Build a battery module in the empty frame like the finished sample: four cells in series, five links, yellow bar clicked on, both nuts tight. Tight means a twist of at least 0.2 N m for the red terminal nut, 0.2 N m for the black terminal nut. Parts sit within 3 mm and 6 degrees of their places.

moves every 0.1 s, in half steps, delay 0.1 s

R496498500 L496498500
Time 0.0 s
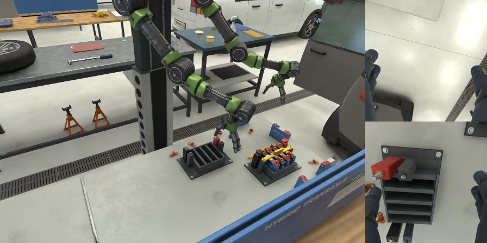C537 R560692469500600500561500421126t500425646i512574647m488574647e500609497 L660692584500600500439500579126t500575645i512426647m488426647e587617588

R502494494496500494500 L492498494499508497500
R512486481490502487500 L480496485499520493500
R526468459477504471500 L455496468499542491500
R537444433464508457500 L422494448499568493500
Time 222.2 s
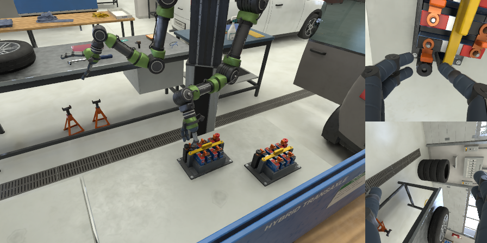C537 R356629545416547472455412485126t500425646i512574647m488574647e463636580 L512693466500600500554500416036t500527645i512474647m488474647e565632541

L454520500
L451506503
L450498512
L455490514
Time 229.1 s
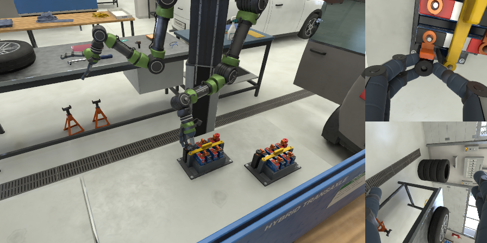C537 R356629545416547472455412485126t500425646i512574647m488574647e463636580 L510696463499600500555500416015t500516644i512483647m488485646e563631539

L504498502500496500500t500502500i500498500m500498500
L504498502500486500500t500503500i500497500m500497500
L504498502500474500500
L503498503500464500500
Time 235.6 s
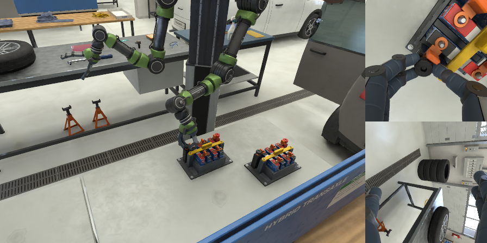C537 R356629545416547472455412485126t500425646i512574647m488574647e463636580 L511696464500600500587500451015t500515645i512483647m488483646e557627532

L501496503500538500500
L503496503500540500500t500472484i500526488m500524489
L503496503498532499500t500469482i500528487m500526488
Lt500467479i500531485m500529486
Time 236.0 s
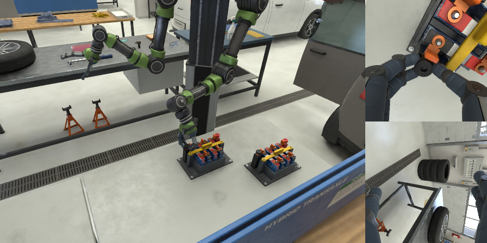C537 R356629545416547472455412485126t500425646i512574647m488574647e463636580 L511696464500600501577500436014t500515644i512483646m488483646e559628535

Li500530485
Lm500529485
hold
hold
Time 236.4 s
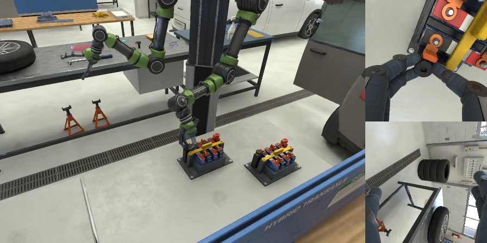C537 R356629545416547472455412485126t500425646i512574647m488574647e463636580 L511696464500600500573500432014t500515644i512484646m488484646e560629536

L503496503499516502500
L503496503500528500500
L503496503500540500500
L503496503500542500500
L503496503500534500500
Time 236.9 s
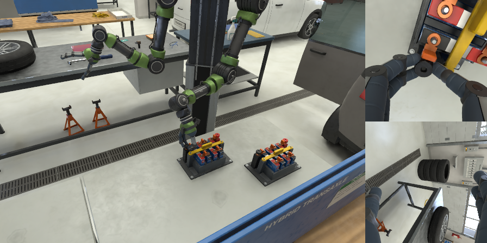C537 R356629545416547472455412485126t500425646i512574647m488574647e463636580 L511696464500600500564500423014t500515644i512484646m488484646e562630538

hold
hold
hold
hold
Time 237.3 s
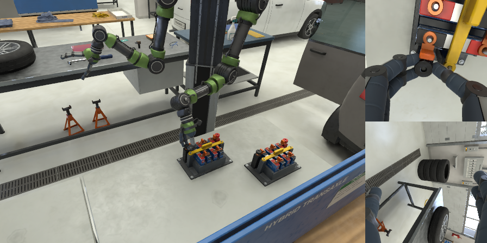C537 R356629545416547472455412485126t500425646i512574647m488574647e463636580 L511696463500600500555500417014t500515644i512484646m488484646e563630538

L503496503t500474486i500523490m500522490
L501496503500502500500t500491496i500508497m500508497
Lt500501500i500499500m500499500
L501498503500498500500t500502500i500498500m500498500
L504498502500488500500t500502500i500497500m500497500
L504498502500476500500t500502500i500497500m500496500
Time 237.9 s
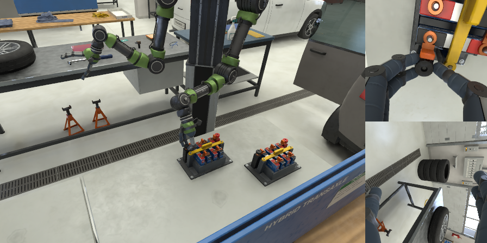C537 R356629545416547472455412485126t500425646i512574647m488574647e463636580 L511696464500600500556500417020t500518645i512482647m488482646e562630538

L504498502500466500500t500502500
L502498501500460500500
L502498501500456500500t500502500i500499500
L502498501500456500500t500502500
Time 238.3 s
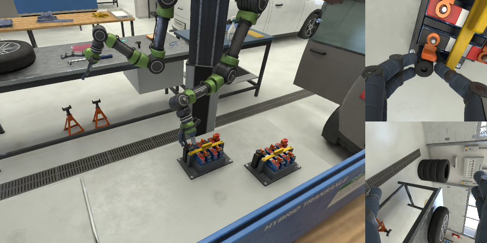C537 R356629545416547472455412485126t500425646i512574647m488574647e463636580 L511695464500600500570500428025t500520645i512479647m488478646e560629536

L504498502500456500500
L504498502500458500500i500499500
L503498503500468500500t500501500
hold
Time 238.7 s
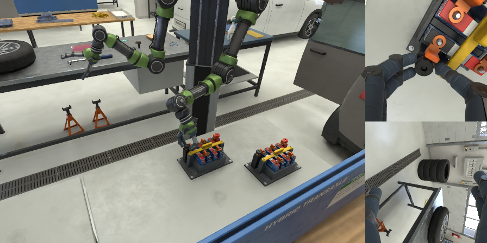C537 R356629545416547472455412485126t500425646i512574647m488574647e463636580 L511696464500600500585500447027t500522645i512478647m488478646e557627533

hold
L504500502t500497500i500505499m500504500
Lt500496500i500506499m500505500
Li500505500
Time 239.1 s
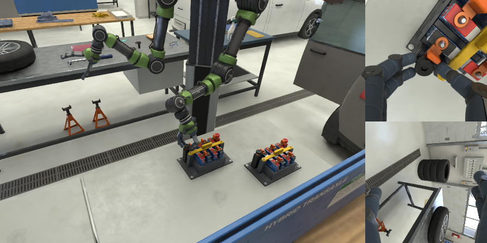C537 R356629545416547472455412485126t500425646i512574647m488574647e463636580 L511696464500600500587500451025t500521645i512480647m488480647e557626532

Lt500496500i500499500m500502500
Lt500496501i500499500m500499500
Lt500501501i500501500m500501500
Lt500488495i500513496m500512496
Lt500475486i500524490m500523490
L501498503500502500500t500466478i500530485m500530485
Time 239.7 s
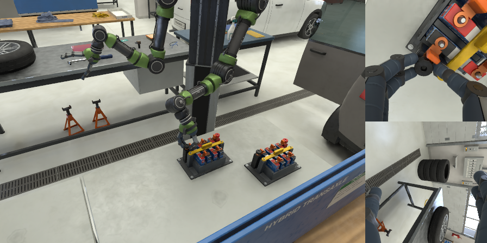C537 R356629545416547472455412485126t500425646i512574647m488574647e463636580 L511696464500600500587500451017t500516645i512482646m488483646e557626532

L503498503500514500500t500468480m500528487
L503496503500526500500i500529486
L503496503500536500500m500527487
L503496503498540499500
